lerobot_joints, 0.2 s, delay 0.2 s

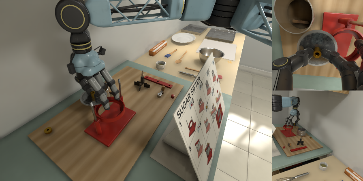R joints 47 85 88 93 -85 87 -133, 785 -28 153, 1 0 -100, -100 1 -1, 15, tips 0 -21 175, 30 94 176, 0 17 177, -30 94 176. Torso joints 562. Camera 432 248 510, 38 -67 -64, -87 -50 1
{"j1.pos": 46.6, "j2.pos": 84.8, "j3.pos": 87.8, "j4.pos": 93.0, "j5.pos": -85.0, "j6.pos": 87.1, "j7.pos": -133.1, "grip.pos": 10, "thumb_x.pos": 0.0, "thumb_y.pos": -21.1, "thumb_z.pos": 175.1, "index_x.pos": 30.3, "index_y.pos": 93.9, "index_z.pos": 175.9, "middle_x.pos": 0.0, "middle_y.pos": 16.8, "middle_z.pos": 177.4, "ring_x.pos": -30.3, "ring_y.pos": 94.0, "ring_z.pos": 175.8, "t1.pos": 561.7}

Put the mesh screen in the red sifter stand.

{"j1.pos": 47.0, "j2.pos": 85.0, "j3.pos": 87.8, "j4.pos": 94.4, "j5.pos": -84.5, "j6.pos": 87.5, "j7.pos": -132.5, "grip.pos": 0, "thumb_x.pos": 0.0, "thumb_y.pos": -7.8, "thumb_z.pos": 170.4, "index_x.pos": 30.3, "index_y.pos": 94.0, "index_z.pos": 175.8, "middle_x.pos": 0.0, "middle_y.pos": -4.0, "middle_z.pos": 168.6, "ring_x.pos": -30.3, "ring_y.pos": 94.0, "ring_z.pos": 175.8, "t1.pos": 562.0}
